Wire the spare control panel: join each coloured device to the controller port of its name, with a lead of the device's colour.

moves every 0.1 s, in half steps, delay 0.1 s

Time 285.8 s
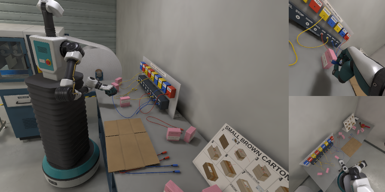C529 R450668548554584493584446502000t519536605i519557607m507543565r490540559l479538554e384632475

R519404456467514454500
R516404464465514450500
R510402480464512449500
R506400499464512452500
R506402528468512457500
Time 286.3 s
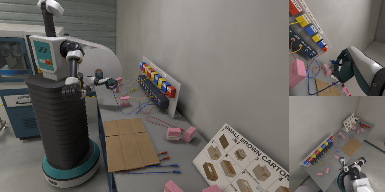C529 R455642538580550466557419514000t519536605i519557607m507543565r490540559l479538554e396626472

R508404552471510462500
R515406568476510469500
R523410574481510475500
R535412576489510481500
R544414573494510485500
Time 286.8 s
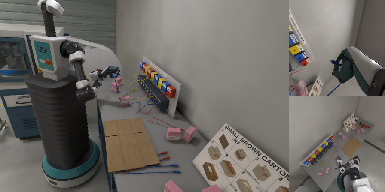C529 R460617551585517450534410527000t519536605i519557607m507543565r490540559l479538554e412636487

R554418568500508487500
R562420564505508491500
R573426560511506493500
R581432556517506495500
R591446549524504499500
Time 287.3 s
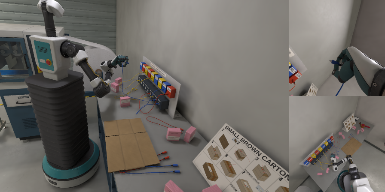C529 R476597566582513444529407521000t519536605i519557607m507543565r490540559l479538554e433637511

R602464542532500505500
R605496534541498509500
R602526529547496514500
R594554523552494518500
R585570518555494518500
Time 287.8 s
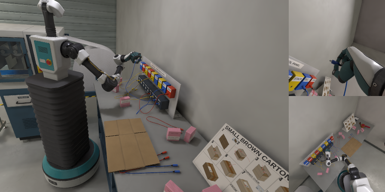C529 R502596576580536451536407490000t519536605i519557607m507543565r490540559l479538554e444632528

R573580511556494519500
R565586508557496522500
R556588503557498524500
R546588500557500524500
R535584497556504526500
